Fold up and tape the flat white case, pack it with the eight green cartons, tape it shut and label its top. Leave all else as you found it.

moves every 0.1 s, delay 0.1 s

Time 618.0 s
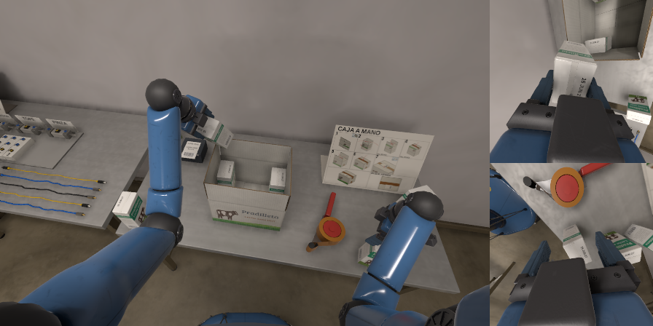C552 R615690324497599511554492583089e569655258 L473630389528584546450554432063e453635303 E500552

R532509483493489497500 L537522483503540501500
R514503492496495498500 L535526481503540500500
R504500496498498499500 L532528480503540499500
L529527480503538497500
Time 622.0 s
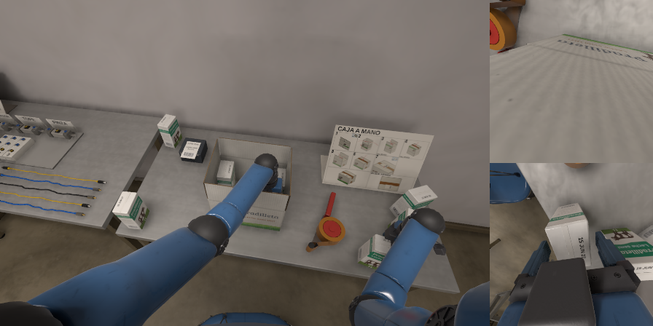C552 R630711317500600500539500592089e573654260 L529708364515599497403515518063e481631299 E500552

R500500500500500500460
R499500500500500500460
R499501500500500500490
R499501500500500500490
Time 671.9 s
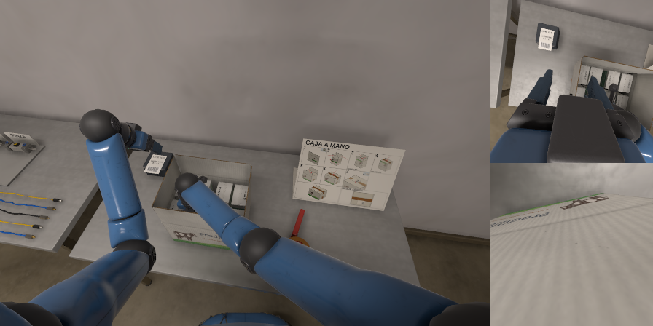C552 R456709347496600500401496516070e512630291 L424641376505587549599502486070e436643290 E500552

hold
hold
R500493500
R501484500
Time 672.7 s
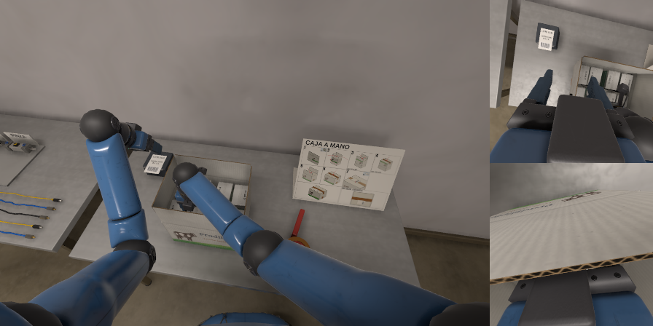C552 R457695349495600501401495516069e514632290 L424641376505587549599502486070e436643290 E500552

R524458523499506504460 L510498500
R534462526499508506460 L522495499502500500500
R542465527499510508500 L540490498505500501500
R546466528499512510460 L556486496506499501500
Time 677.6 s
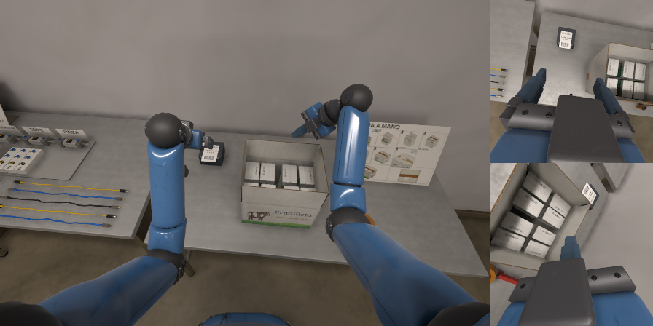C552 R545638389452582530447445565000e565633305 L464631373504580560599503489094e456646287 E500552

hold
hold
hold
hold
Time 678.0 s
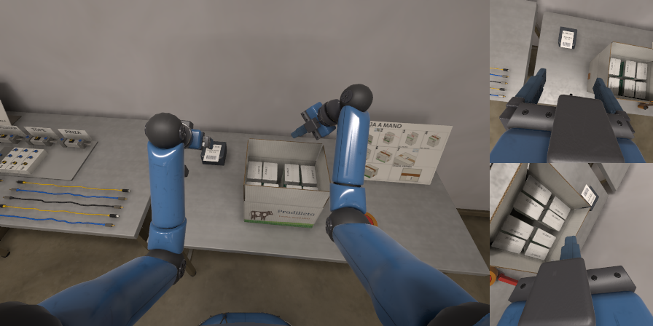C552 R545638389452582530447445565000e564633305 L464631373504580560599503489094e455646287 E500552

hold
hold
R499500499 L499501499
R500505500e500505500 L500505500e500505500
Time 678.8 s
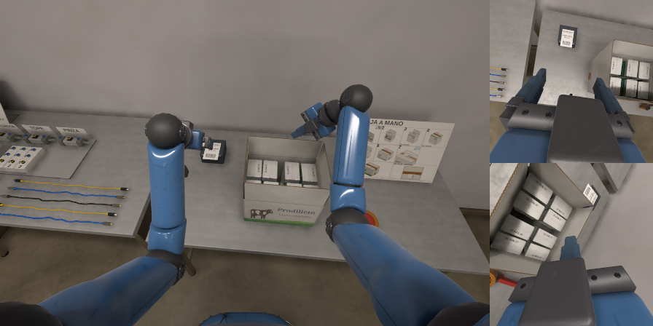C552 R545639389452582530447445565000e564633304 L464631372504580560599504489094e454646286 E500552

R499524500e500522498 L499524499e499522497
R499521499e500521500 L499522499e500521499
R500520499e500521500 L500520500e500521500
R500520500e500521500 L500520500e500521500
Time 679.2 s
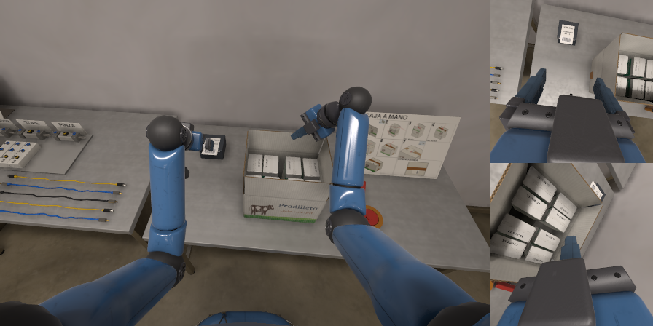C552 R545640389452582530447445565000e564634304 L464633373504580560599503489094e454647285 E500552

R500520500e500520500 L500520500e500521500
R500520500e500520500 L500520500e500520500
R500520500e500520500 L500520499e500520500
R500519500e500520500 L500519499e500520501
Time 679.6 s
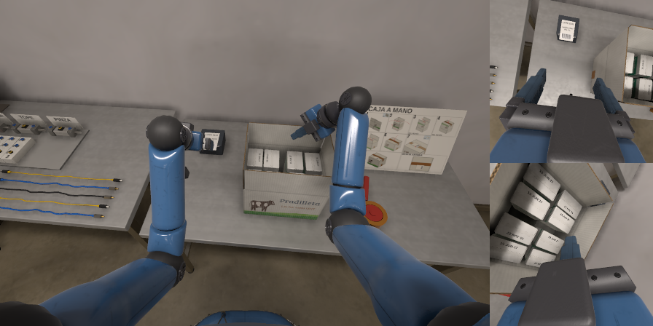C552 R545640389452582530447445565000e564634304 L464633373504580560599504489094e454647285 E500552

R500519499e500520500 L500519499e500520501
R500520499e500520500 L500520500e500520500
R500519500e500520500 L500519500e500520500
R500518500e500519501 L500518500e500520501
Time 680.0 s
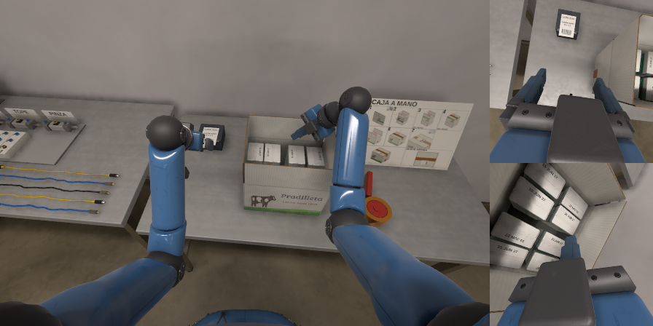C552 R545640389452582530447445565000e564634304 L464633373504580560599503489094e454647285 E500552

R500514500e500518502 L500514500e501518504
R500509500e500513502 L500509500e501513504
hold
hold
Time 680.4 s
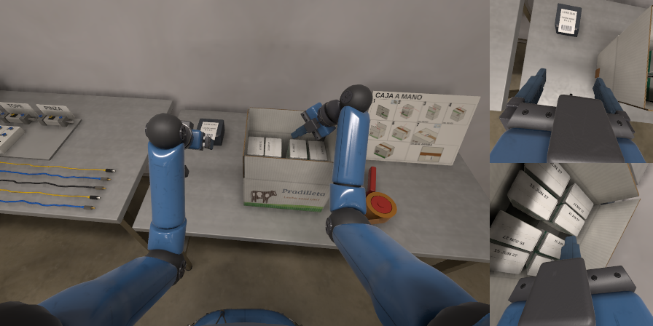C552 R545638389452582530447445565000e564633304 L464631373504580560599503489094e455646287 E500552

L500500499
hold
hold
R511492502501502503500 L509496502501500499500
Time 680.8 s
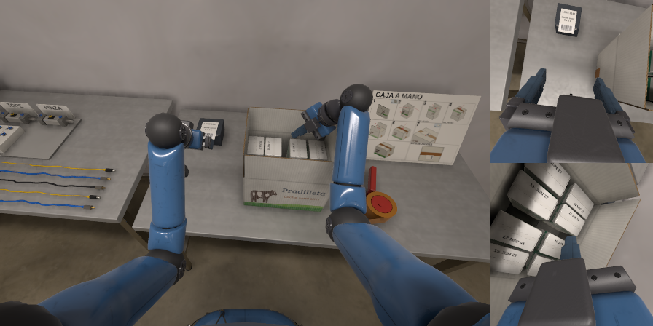C552 R545638389452582530447445565000e564633305 L464631373504580560599503489094e455646287 E500552

R525482504503504506500 L519490504502500498500
R541472505504507509500 L531485506503499497500
R552468505503509511500 L540482507503499497500
R559472503501509512500 L545483507503499497500
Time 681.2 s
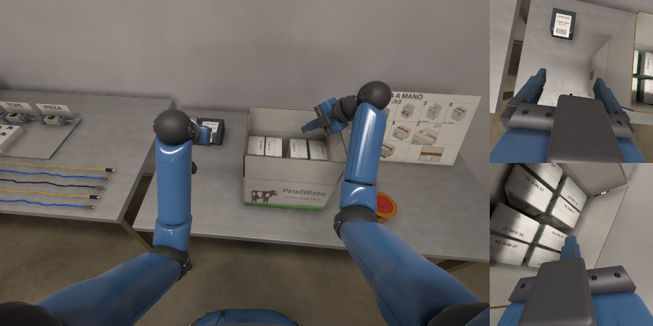C552 R555631391447577536456439566000e571631305 L472628374506578562599501489094e459644289 E500552

R560481501499508511500 L545487506502500497500
R555499497496508511500 L545493506
R547518493492507510500 L544498506499500500500
R535534490489505509500 L541505505498500501500
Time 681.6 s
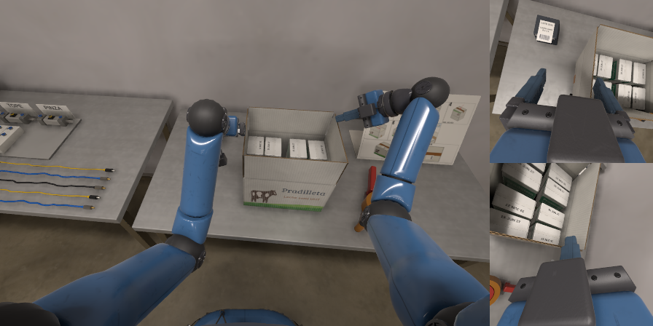C552 R580624391440568542476434571000e586626305 L491622377508576564599498490094e468640293 E500552

R522541490488503508500 L537511504497500502500
R508537491490501505500 L528519503
R498526494493501503500 L519525502499500501500
R488514497496500501500 L511527500
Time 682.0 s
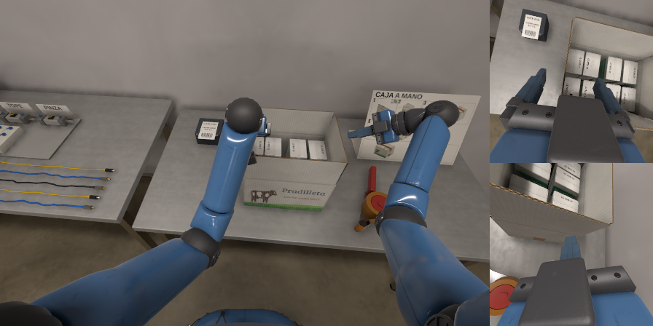C552 R590639387434566534487445582000e590627302 L507627379506578562600500491094e476637293 E500552

R481504500 L509523498499500500500
R475501501 L515514498
R470502502 L522505498498501500500
R469505502 L526502498497501500500
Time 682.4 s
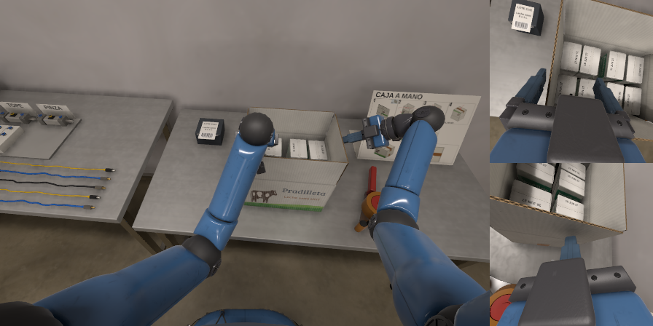C552 R583643387433567532487448584000e587629301 L514636379505579561600500491094e477639290 E500552

R469510502 L528503498496500500500
R471515502 L530507498495500500500
R474519502 L531510497494500500500
R480519502500500501500 L529515497494501500500
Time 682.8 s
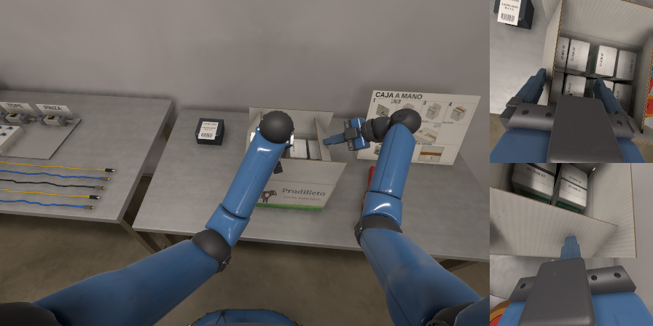C552 R571647388433567532488448584000e580634299 L525639378505583556600501491094e483635292 E500552

R485518501 L527520498494501499500
R488515501 L524524498494500499500
R490512501 L518527499495500500500
R494507501 L513526499495501500500
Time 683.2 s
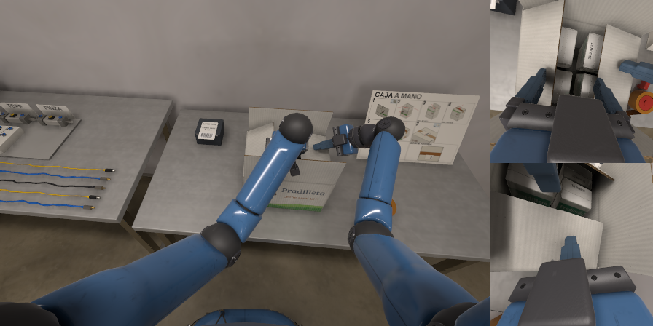C552 R565654388433567533488447584000e576637298 L536647378504588548600501491094e488631294 E500552

R500503502 L509524499496500499500
R516495507 L505518500497500499500
R533487514500500500500 L503511500
R544479523499500498500 L502506501
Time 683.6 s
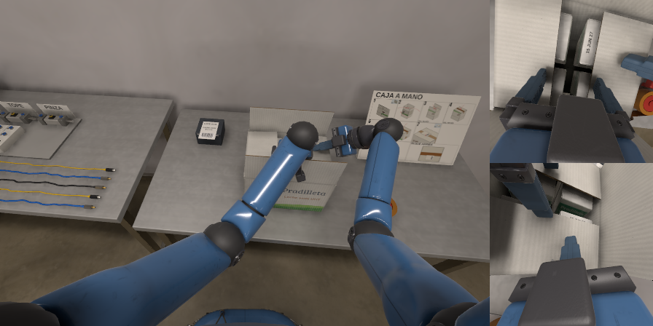C552 R567654389433567532488447584000e579635299 L541656377504590543600501490094e491629294 E500552

R545474530498500496500
R535473533497500494500 L501505501
R525475535497501493500
R516476535497501493500
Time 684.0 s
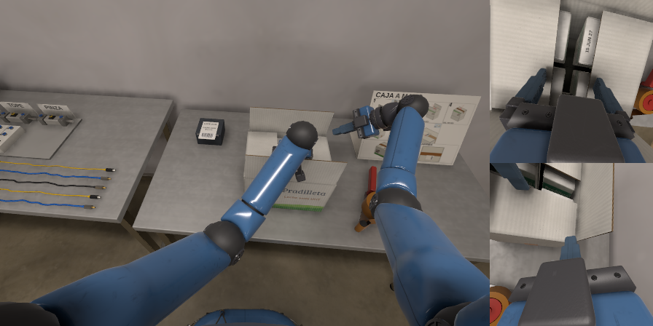C552 R585644401436571530485450586000e589617312 L541657377504591542599500490094e490629294 E500552

R503478532498501493500
R487482526498501493500
R469490514499500496500
R460496502
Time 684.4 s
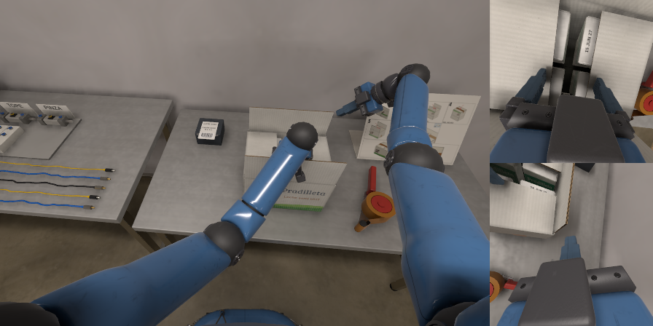C552 R586635414444578527481456588000e589594324 L541657377504590542600500490094e490629294 E500552

R467502487500500501500
R479503476
R489506469501500502500
R493511467501499503500
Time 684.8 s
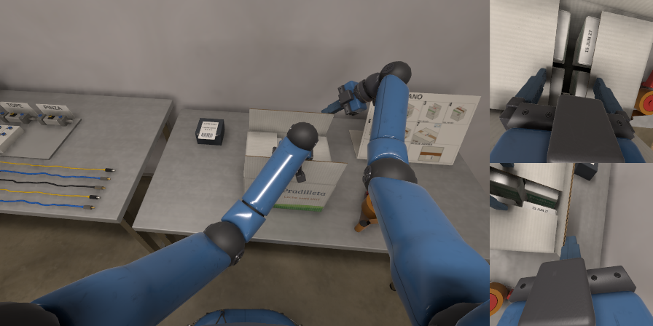C552 R573634410444578528481456588000e582609320 L541657377504590542600500490094e490629294 E500552

R495516468500499504500
R495520471500499504500
R496524476501499503500
R497525481501499503500 L499501500
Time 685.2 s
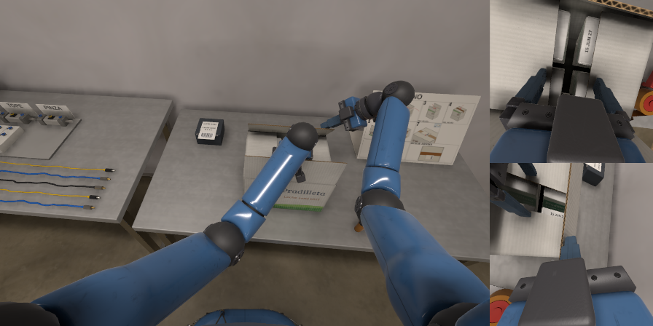C552 R570639397441575529483453587000e580624310 L541657377504590543600500490094e490630294 E500552

R497527487500500503500 L499500500
R498527492500500503500 L499497500
R498526496 L498486500500501499500
R499522499500500502500 L496474501501505496460
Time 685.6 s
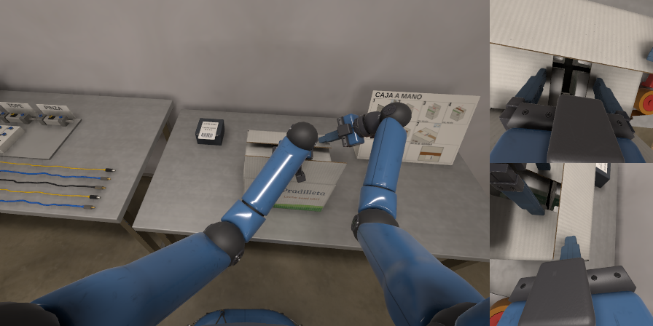C552 R570649391438572530485451586000e579632303 L541656377504590543600500490094e490629295 E500552

R499515500 L490465500504515490460
R500509501 L483460496508524485460
L478457491511530484460
L476458485513534485472
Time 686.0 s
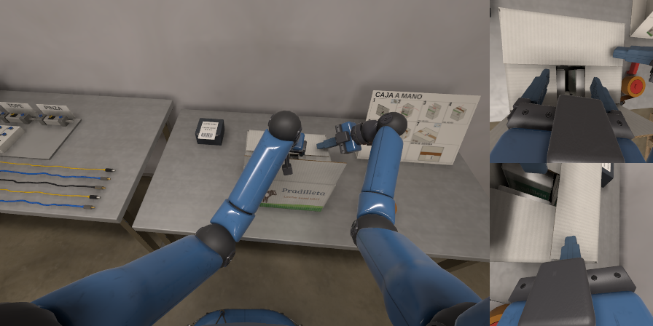C552 R569654390436571530486450586000e578634301 L537642376526585545594488469074e483634294 E500552

R499503502 L477465477514537489500
L479474471514537493500
L481488469514534497500
L484501471514529500500
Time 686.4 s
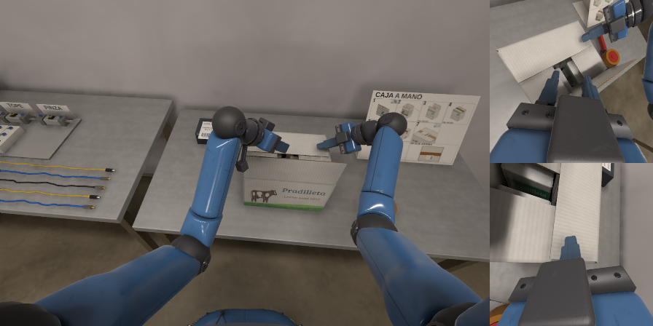C552 R570654390436571530486450586000e579633301 L527627366562569537563485423046e469641291 E500552

L488514478510521501500
L493520487506512500500
L497515495503506500500
hold
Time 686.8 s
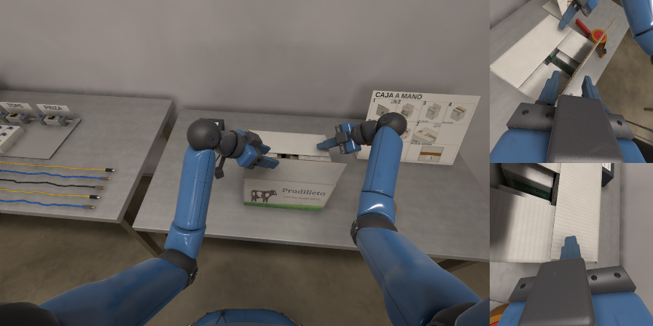C552 R570654390436571530486450586000e579633301 L522631356572564526535499406046e462647285 E500552

hold
hold
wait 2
L499501502
hold
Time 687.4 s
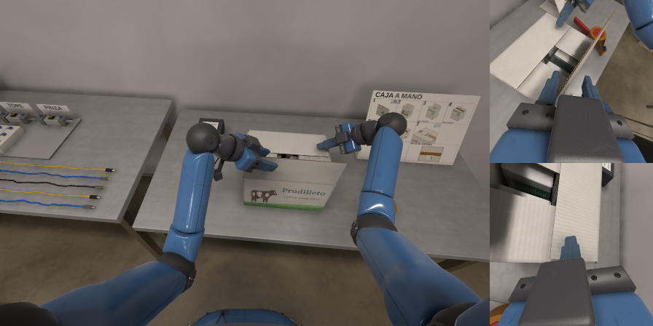C552 R570654390436571530486450586000e579633301 L522632356572564525533500406046e461647284 E500552

hold
L500502502
L500508506
L501514511500500501500
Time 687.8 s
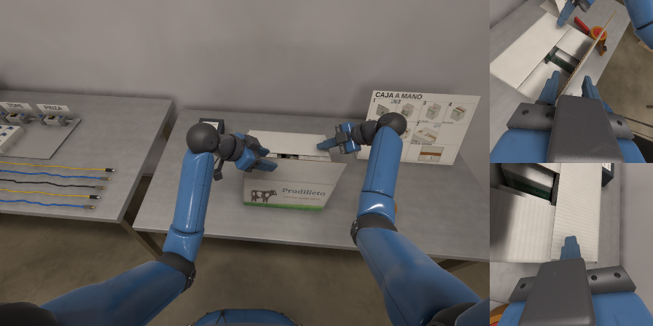C552 R570654390436571530486450586000e579633301 L522633357572564525533500406046e461647284 E500552

L501511518499500502500
L502504524499500502500
L502504528499500504500
L503506530498499505500
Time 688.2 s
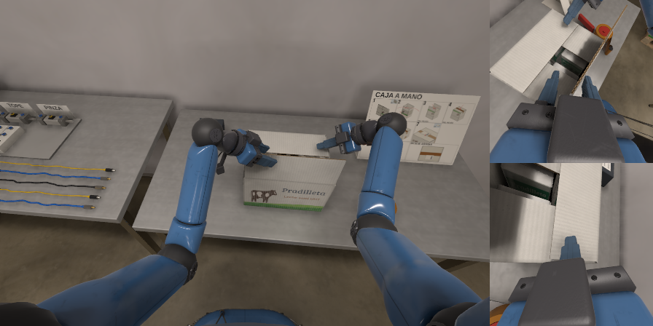C552 R570654390436571530486450586000e579633301 L523637365571567524533500405047e462645288 E500552

L503510530498499506500
L503514529498499506500
L502518527499499506500
L502521525499499506500
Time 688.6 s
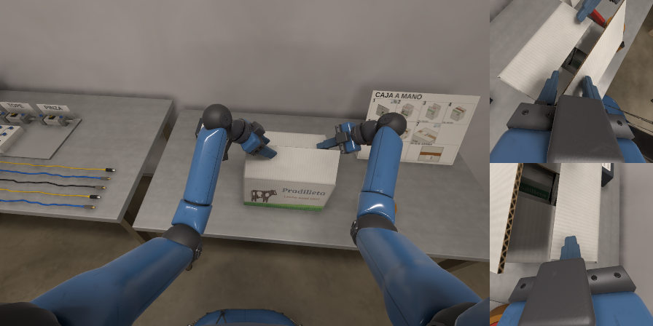C552 R570654391437571531486450586000e579634301 L524641376564574521532499405048e465638297 E500552

L501524521499499507500
R500503501 L501524517499499506500
R501502501 L500525512499499505500
R505500501 L500523509499499505500
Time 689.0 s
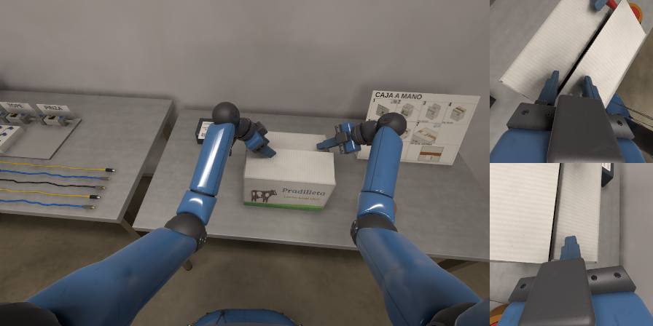C552 R570654390436571531486450586000e579634301 L524651384558579519532499405047e467634302 E500552

R516492500 L500517505
R528485498499502500540 L500511503501499502500
R535488497494510500540 L500509502
R537499496489520500540 L500506501500500501500
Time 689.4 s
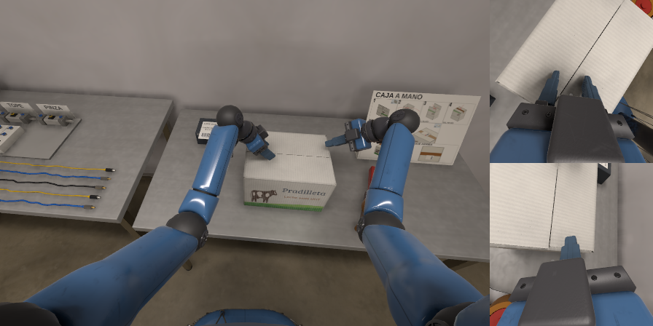C552 R578650389437571531488452587000e582632302 L524656385555582519533500406046e468633302 E500552

R537510495484529501540
R536518494482535501540
R535523493482537501540
R533525492482538501540
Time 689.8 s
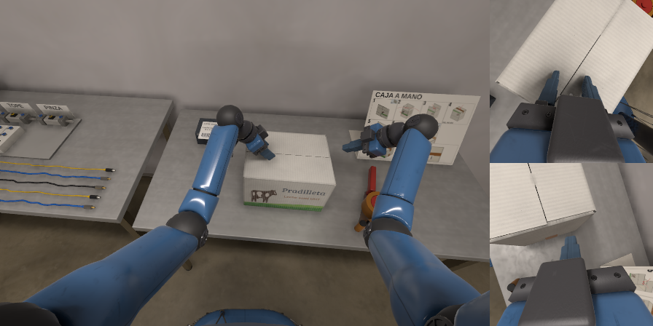C552 R594655387453579539531474591004e585633298 L524656385554582519533500406047e468633303 E500552

R532526492483538501540
R531526491484539501534
R530527489485539501500
R530527488485539501500
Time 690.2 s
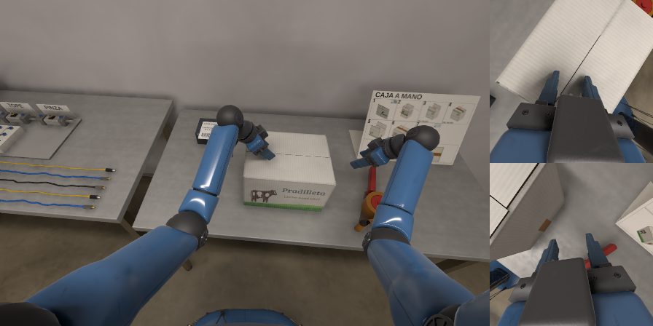C552 R608666382474588539578495562060e585637294 L524656385554582519533500406047e468633303 E500552

R529527486486539500500
R529527485487540500500
R528527485488540499500
R527525484488539499500
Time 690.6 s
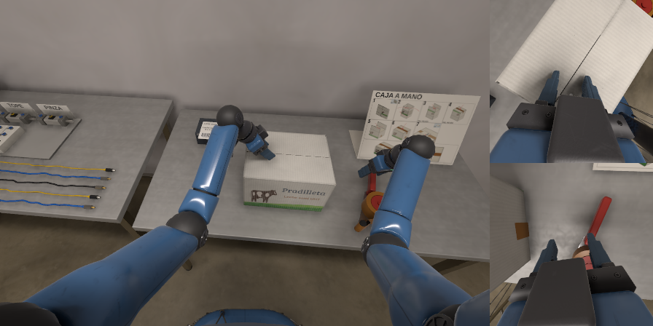C552 R621678375494595530600504507060e584639291 L524656385554582519533500406047e468633303 E500552

R521520487491532499500
R515514491494522498500
R508508495496512499500
hold
